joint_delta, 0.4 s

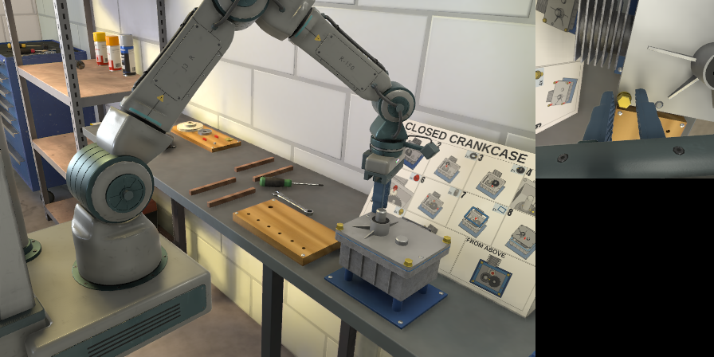R joints 1 37 -30 97 22 52 34, 553 -205 140, 0 0 -100, -96 -27 0, 21. Torso joints 553. Base. Camera -214 -694 582, 61 68 -40, 75 -66 2

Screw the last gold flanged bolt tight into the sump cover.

R586478624500407482079500 B500500500
